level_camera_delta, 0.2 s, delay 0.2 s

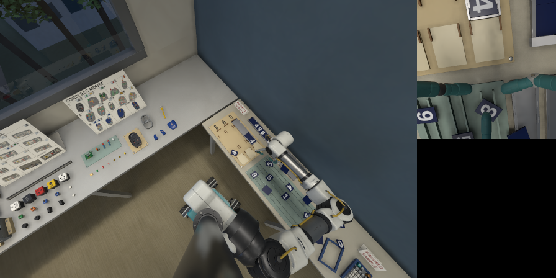R 385 1105 309, 0 100 0, 100 0 -4, 45, tips 0 -29 167, 25 15 167, -25 14 167. Base. Camera 1146, 0 93 36, 100 0 0

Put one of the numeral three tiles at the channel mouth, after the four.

R512509480500503500499t500499500i500500500m500500500 B500500500
